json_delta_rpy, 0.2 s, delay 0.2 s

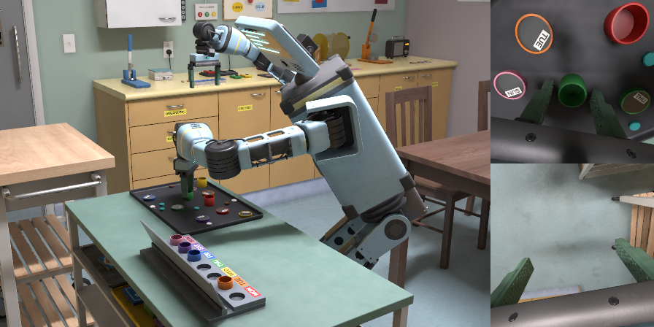R 524 -342 335, 1 0 -100, 76 65 1, 110. L 532 104 34, 1 1 -100, 17 99 1, 50. Base. Camera 223 1935 702, 6 -95 -29, -100 -6 0

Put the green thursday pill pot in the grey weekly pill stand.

{"left": {"position": {"x": 0.0, "y": -0.2, "z": 0.6}, "rotation": {"roll": 0.0, "pitch": 0.0, "yaw": -0.5}, "grip": 0.28}}
